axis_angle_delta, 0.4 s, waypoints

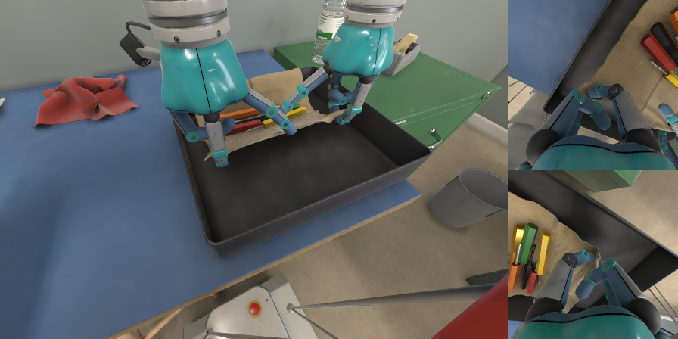R 329 -276 56, -7 0 -100, -95 31 7, 0, tips 0 -5 121, -17 0 79, 0 8 123, -98 0 107. L 323 -69 70, -7 0 -100, 98 -18 -6, 0, tips 0 0 117, -17 0 79, 0 -12 124, -97 0 107. Base. Head -26 52. Camera 145 -33 253, 56 -27 -78, -44 -90 0

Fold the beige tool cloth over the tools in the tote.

right position: -0.8 0.0 0.0; rotation: -0.34 0.94 -0.05 0.6; thumb: 0.0 0.3 -0.2; index: 0.0 0.0 0.0; middle: 0.0 -0.6 -0.3; ring: 0.0 0.0 0.0
left position: -0.8 0.0 0.0; rotation: 0.47 0.88 -0.04 0.5; gripper: 0.0; thumb: 0.0 -0.1 -0.1; index: 0.0 0.0 0.0; middle: 0.0 0.1 -0.1; ring: -0.1 0.0 -0.1
base: 0.0 0.0 0.0
